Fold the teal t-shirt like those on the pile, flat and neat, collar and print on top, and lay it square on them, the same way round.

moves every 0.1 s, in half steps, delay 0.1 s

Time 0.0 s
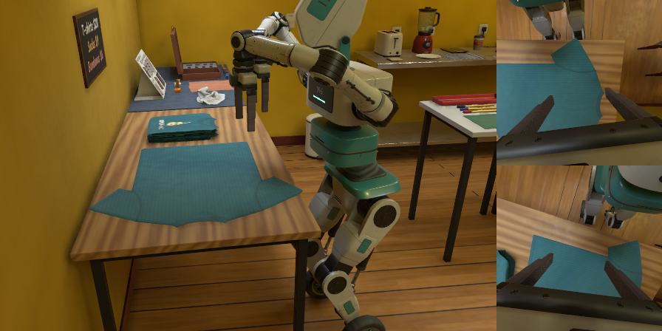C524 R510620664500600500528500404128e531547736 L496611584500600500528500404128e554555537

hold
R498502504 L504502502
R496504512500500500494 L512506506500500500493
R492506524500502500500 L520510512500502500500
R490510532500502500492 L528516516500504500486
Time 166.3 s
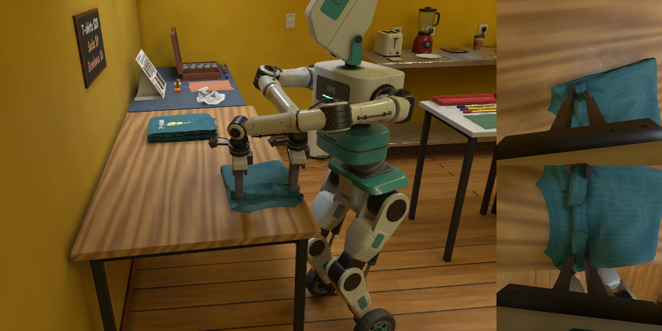C524 R537672588496597522495478597027e516586642 L489672578497597522495477597027e560590538

R501512490492498499500 L503512490492500499500
R504512484490500499500 L504510484490500499500
R505512476488500499500 L505512476488500499500
R506508470488500499500 L506510470488500499500
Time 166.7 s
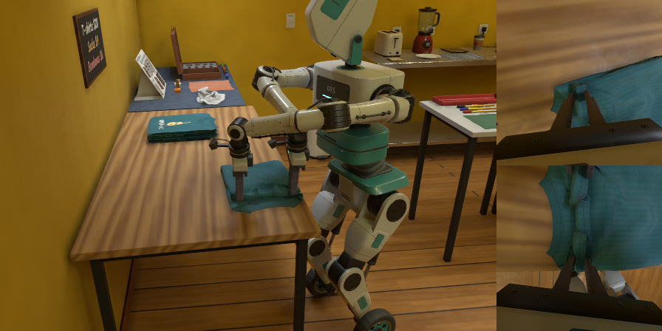C524 R537674586497599517494483598027e515587643 L490674576498599517495483598027e560590539

R506506467488500499503 L506506468488500499500
R507502463488500499500 L507502461488500499500
R509500459488500499500 L507500457490500499503e505488495
R509500459488500499500 L507498459490500499500e504484497
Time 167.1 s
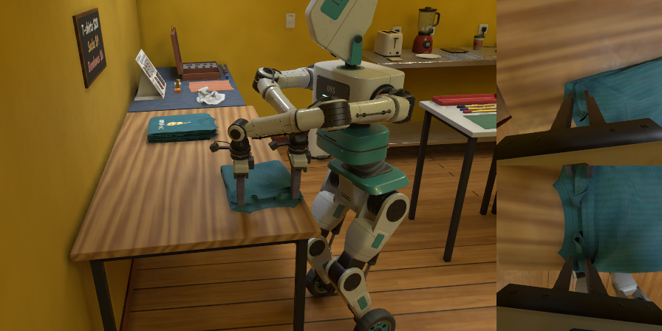C524 R539676579498600508494492599027e516588642 L491676569499600508495492600027e560589538

R507498461488500499504 L507498463488500499507
R506494470490500499500 L506494470490500499500
R505488478492500499505 L505488478492500499505
R502476482492500499500 L504476484492500499500
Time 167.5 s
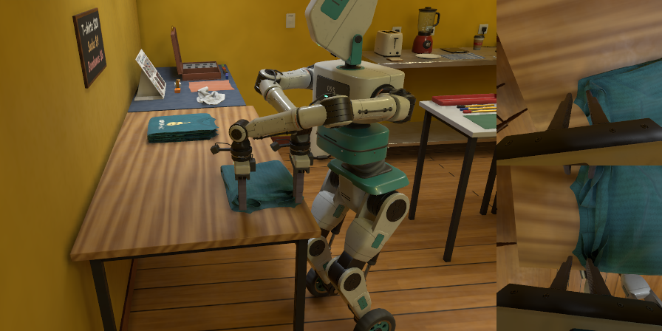C524 R540675571499600500494500600034e517589640 L493675561500600500494500600034e561586537

R502468486492500499504 L503468488492500497503
R501466492494500499500 L501466490494500497500
R503468494496500500500 L501468494496500500500
R500474496 L500474498
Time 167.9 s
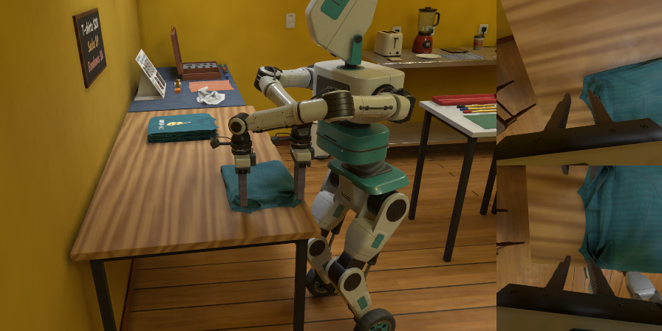C524 R541669568500600495494505600043e517586641 L493669558501600495495505600042e562582538

R500482500498500500500 L500482500498500500500
R500490500 L500490500
hold
R500500500
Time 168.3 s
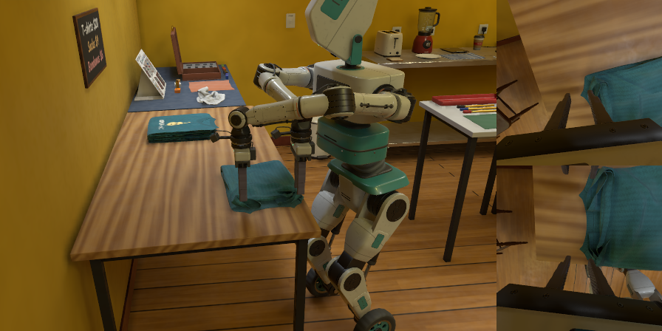C524 R541665567500600493494507600043e516584642 L493665558501600494495507600042e562580538

hold
B500500501
B500500508
B500500522
B500500538
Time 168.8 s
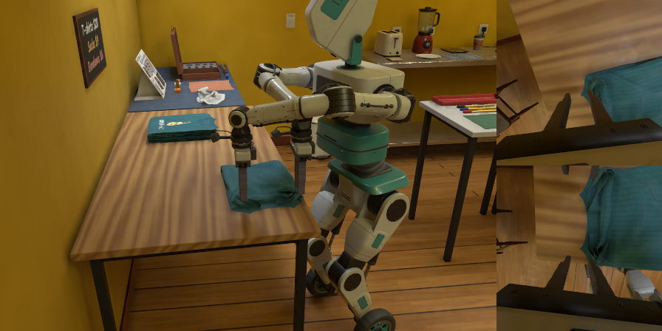C524 R542665567500600493493507600043e516584641 L494665557501600494494507600042e563580538

R502500498 L503500496500498500500 B500500552
R502500498 B500500562
R502500499 B500500568
L500500500 B500500569
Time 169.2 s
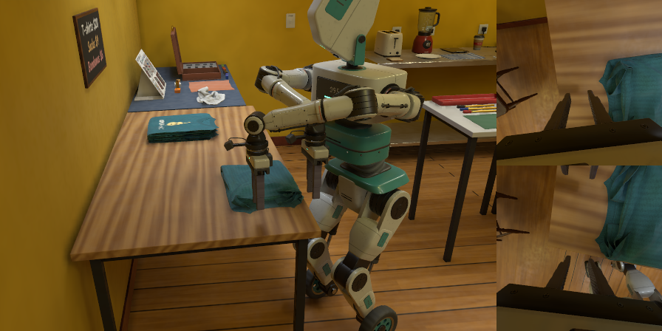C524 R554665558501600493479507597043e518584627 L509665541502600494478507597042e579580532

B500500568
B500500563
B500500553
B500500540
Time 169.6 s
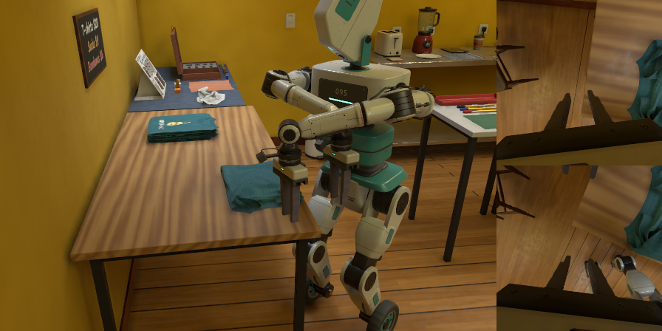C524 R573665548502600494459507591043e524584609 L532665522503600494459506591042e603580528

R497500501 B500500526
L497500501 B500500511
R497500501 L496500502
hold
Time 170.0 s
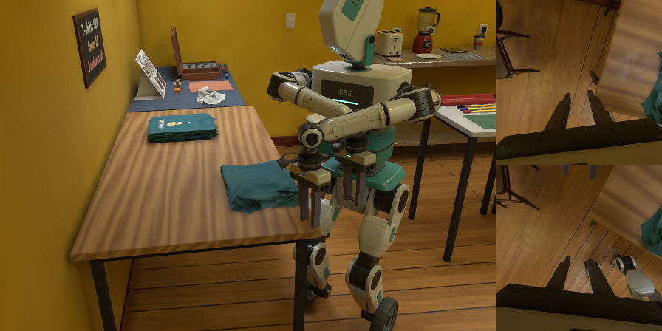C524 R581665546503600494451507587043e527584602 L543665516503600495451506587042e613580528

hold
hold
R494498506 L502500501
R485496512500502500500 L502500504
